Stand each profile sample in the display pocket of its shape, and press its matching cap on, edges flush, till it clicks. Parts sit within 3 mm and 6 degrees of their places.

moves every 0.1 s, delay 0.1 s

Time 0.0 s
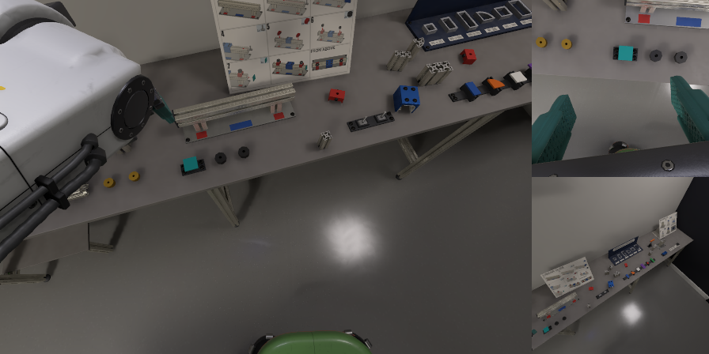C568 R446581304489594532586493550094e457498204

hold
R498504501501502501500
R494510502503506502500
R491516503505509503500
R491520504507511503500
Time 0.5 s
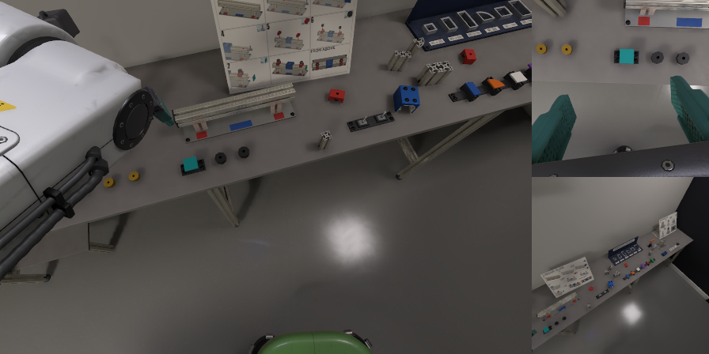C568 R444584305489593536590493543094e456502202

R495522506508512503500
R499523508508514503500
R504524510509516503500
R509525512510517502500
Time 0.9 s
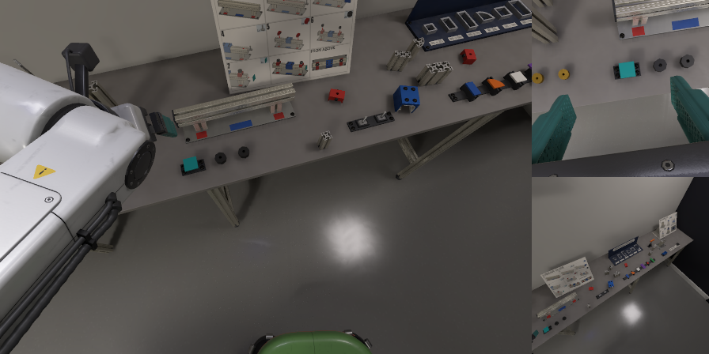C568 R443596309495586550598493520094e455513199

R517524514512518501500
R523523516513518500500
R529520519514518499500
R535517523515518497460
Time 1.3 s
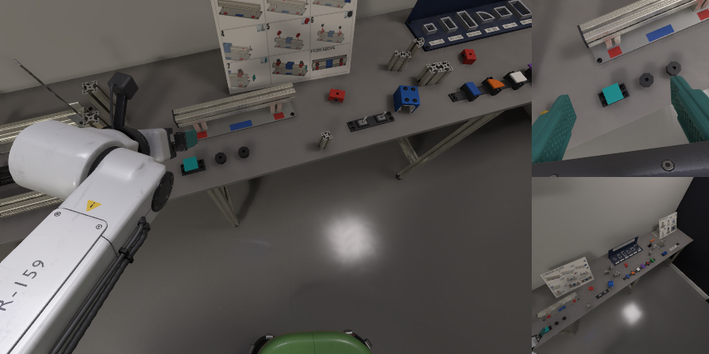C568 R452604315509577563600492496094e455526199

R540514526517517496460e500520514
R543509528519515495460
R546504530520512494500e505538510
R548500533521509494500e511556505
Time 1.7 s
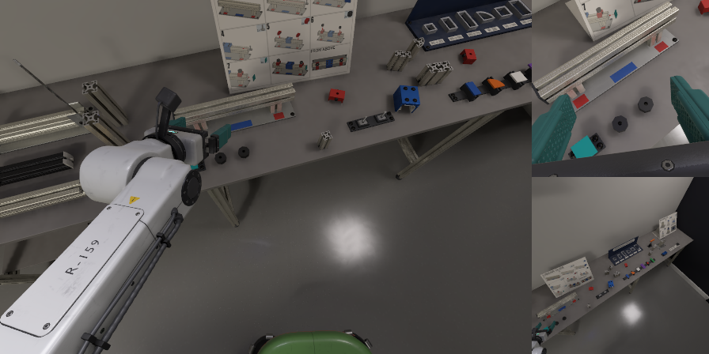C568 R472608329531553579595490470084e456537205

R547497534521506493460e517564505
R546494535521502492463
R543492535520498492500e515539519
R539493535517494492500
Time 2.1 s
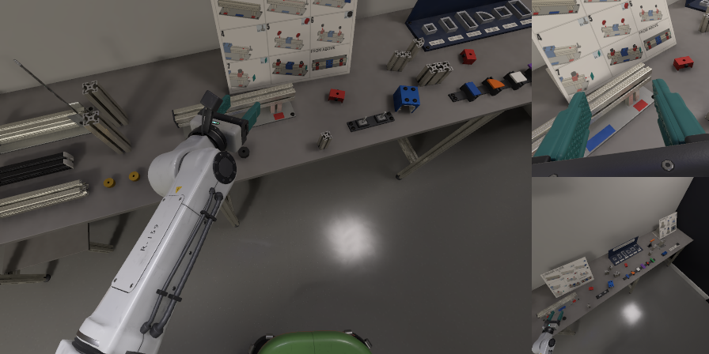C568 R489607342537528589593489465053e462560210

R536495533514491492500e497488547
R534500530511487492500
R532507526507484494500
R531514522502482495500
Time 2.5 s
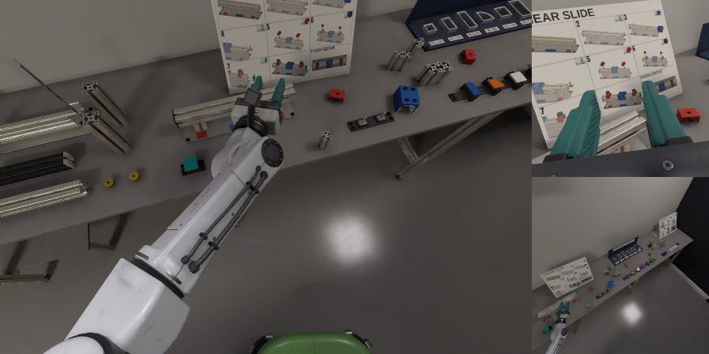C568 R505607356519509598597483482043e463557230

R532521515497481496500
R533527507492480498500
R535532498487481500500
R538535489483483502500
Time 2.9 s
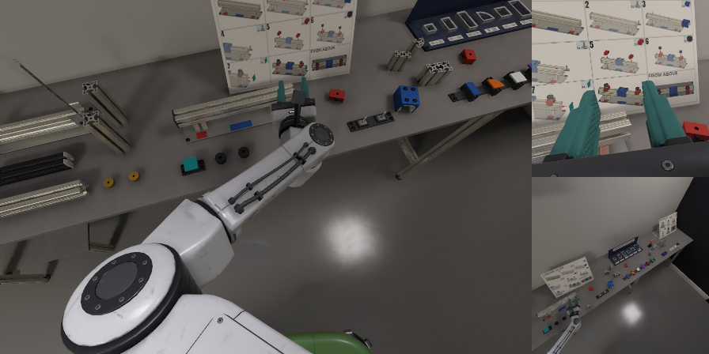C568 R517618359495518598598480508043e471562247

R540536480481486503500
R540534473479488504500
R537530470479491505500
R533524469480493505500
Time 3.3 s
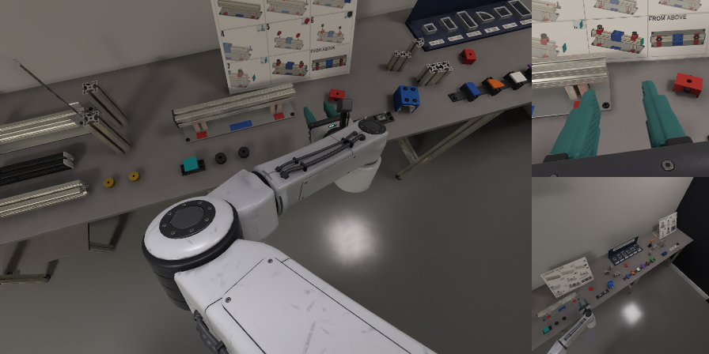C568 R535633347476547585595494531043e482567259

R524517475485496504500
R513509486492498502500
R505503495497499501500
R501500499499499500500
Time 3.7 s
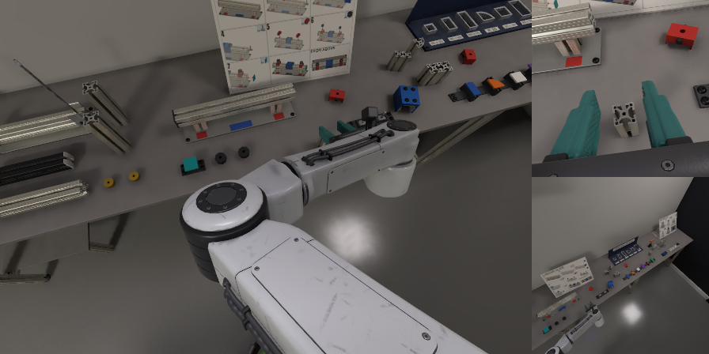C568 R540637341472556578594500534043e487569263

hold
R500500500
hold
R500502500
R499510500
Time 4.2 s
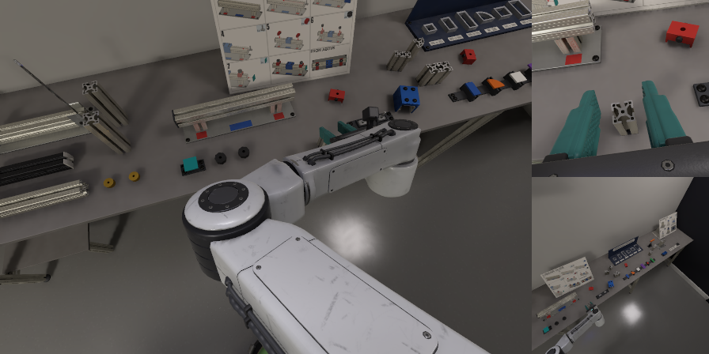C568 R540638341472556578594500534043e487570263

R498521501
R496528507
R494529513
R495524512
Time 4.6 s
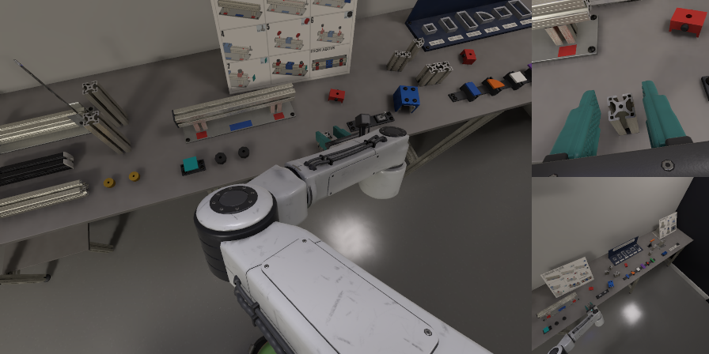C568 R538649345471556578594500534043e490574263

R497516509500500500470
R499508504
R499503501
hold
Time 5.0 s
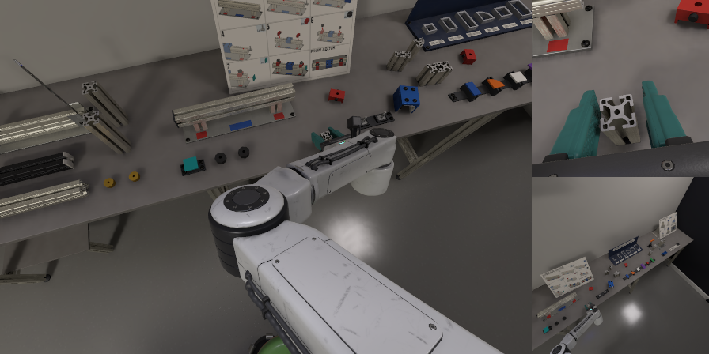C568 R538652347472556578594500534034e493575264

hold
hold
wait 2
R500493500
R499485500
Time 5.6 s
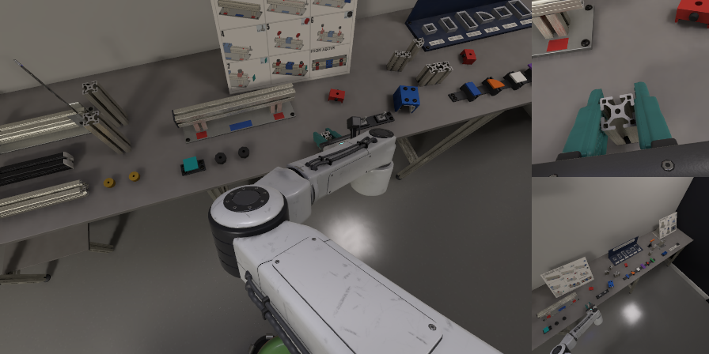C568 R538652347472556578594500534029e492575264

R495481499
R490480498
R479478496500501500500
R466476493500503500500
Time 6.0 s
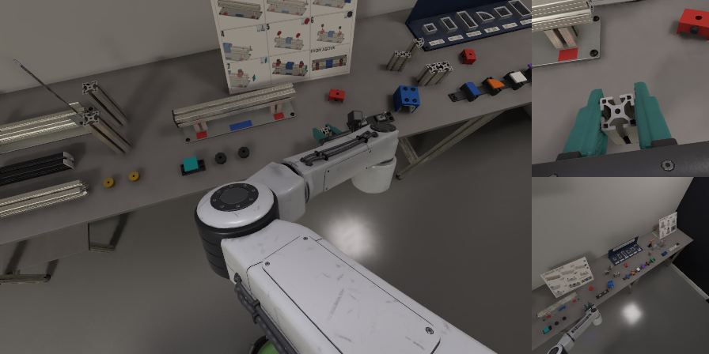C568 R533643346472556578594500534029e486569263

R456475491500503500500
R451474489500503500500
R449476489500503500500
R447480488500503500500
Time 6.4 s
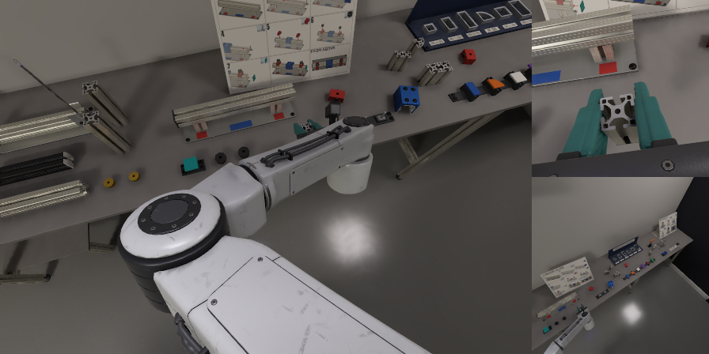C568 R516634342475556579595500530029e470555252

R450488489500502499500e475473469
R455495490500502500500e482481472
R467500493500501500500
R478502495
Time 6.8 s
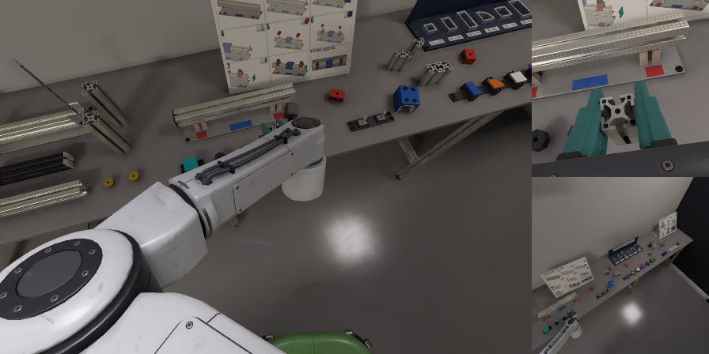C568 R495630337478556580596500527029e462546241

R489503497
hold
hold
hold
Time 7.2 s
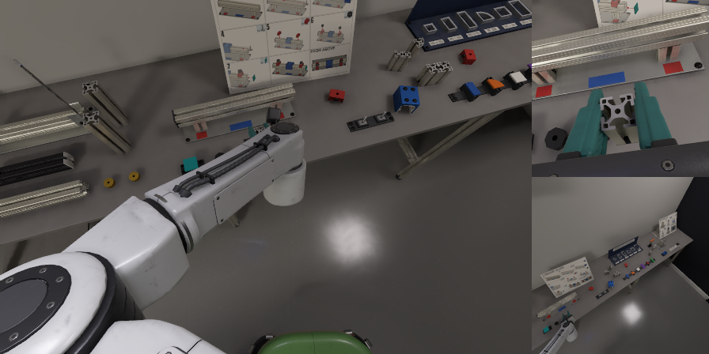C568 R492631336478556580596500527029e462545240

hold
hold
R501499501
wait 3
B501499500
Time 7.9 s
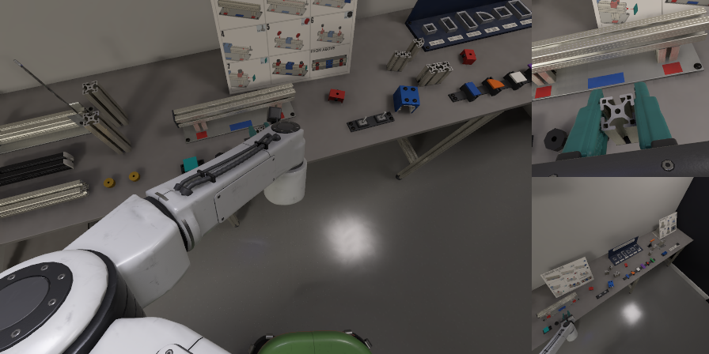C568 R492630337478556580596500527029e462545240

B502496500
B505491500
B508486500
B510481500
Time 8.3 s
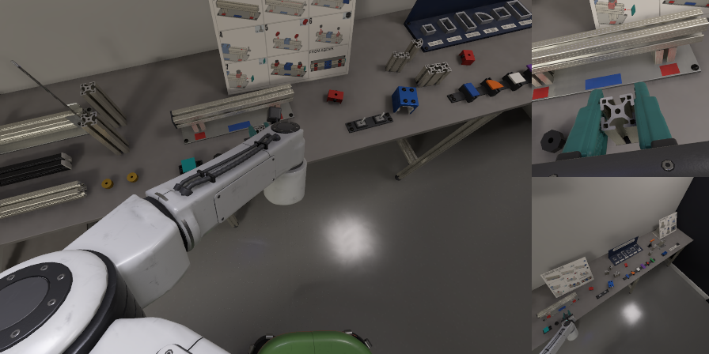C568 R492630337478556580596500527029e462545240

B513476501
B515472501
B518468500
B520464500
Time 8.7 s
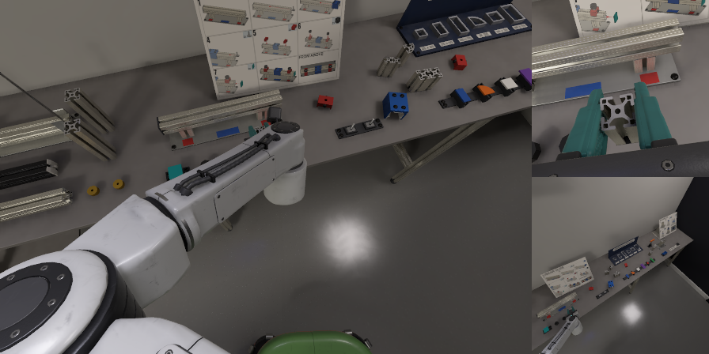C568 R492630337478556580596500527029e462545240

B522459501
B525455501
B526453500
B528450500
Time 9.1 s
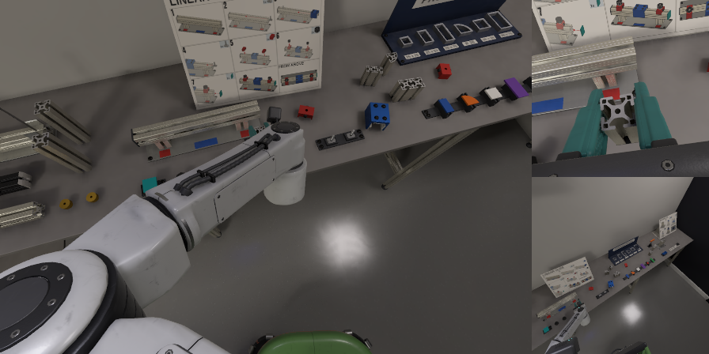C568 R492631337478556580596500527029e462545240

B530446501
R501500500 B531443501
B532442501
B533440501
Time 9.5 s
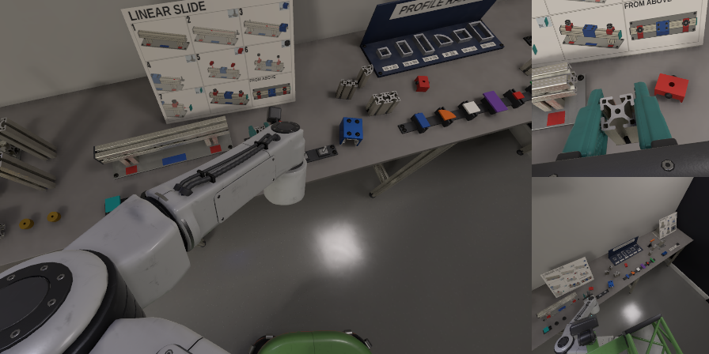C568 R492630337478556580596500527029e465545242

B534438501
B534437501
B535437501
B535437501
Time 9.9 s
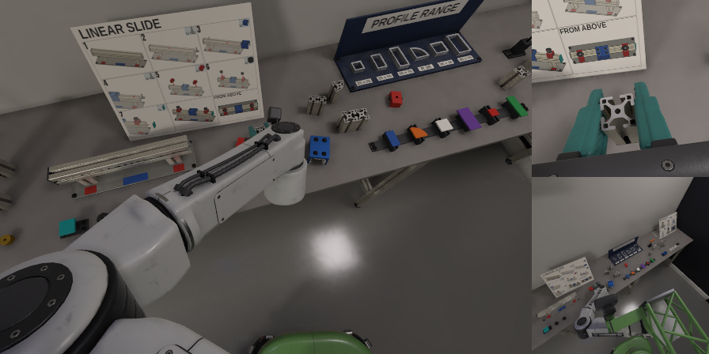C568 R492630337478556580596500527029e462545240

B535436500
B535436500
B534438501
B534439501
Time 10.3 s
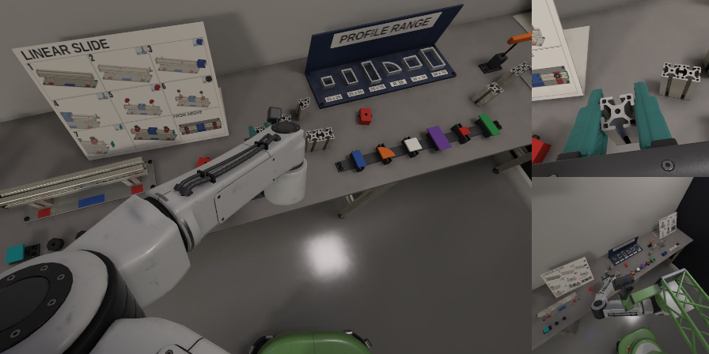C568 R492631337478556580596500527029e462545240

B533440501
B532442501
B531445501
B529447501
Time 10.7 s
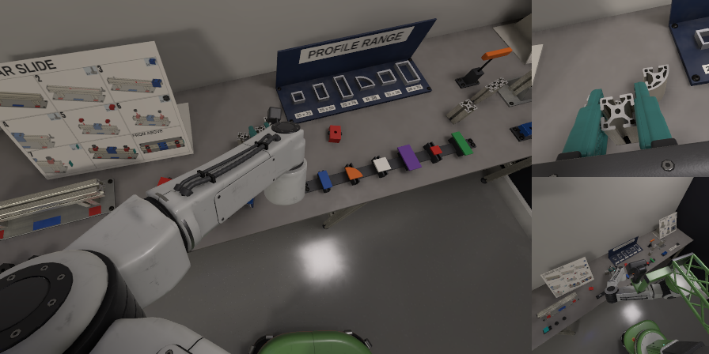C568 R492630337478556580596500527029e462545240

B527450500
B526453500
B524457501
B521461501
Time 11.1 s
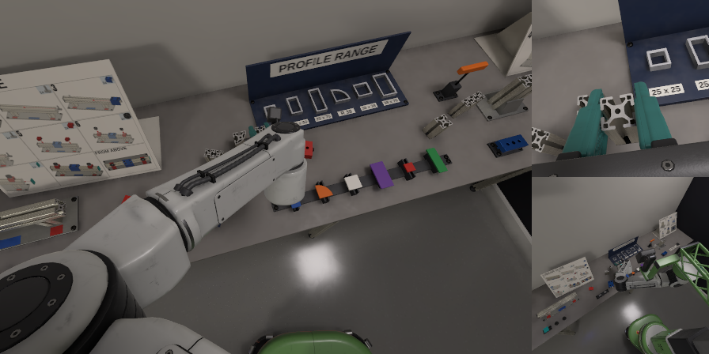C568 R492631337478556580596500527029e462545240

B519464500
B518469500
B515473501
B512478501
